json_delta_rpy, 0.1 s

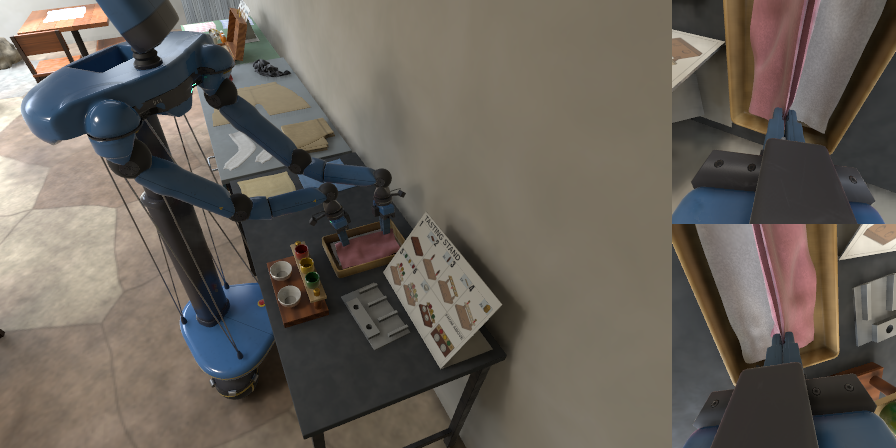R 563 164 898, 31 -6 -95, 66 -70 26, 5. L 688 283 898, 18 -19 -97, -67 70 -26, 7. Base. Camera 1004 -843 2015, -31 66 -68, 92 40 -3

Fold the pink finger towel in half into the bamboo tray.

{"right": {"position": {"x": -3.2, "y": 3.0, "z": -3.5}, "rotation": {"roll": 0.5, "pitch": 0.4, "yaw": -0.1}, "grip": 0.00}, "left": {"position": {"x": -2.6, "y": 3.5, "z": -3.9}, "rotation": {"roll": 0.1, "pitch": 0.4, "yaw": -0.4}, "grip": 0.05}}
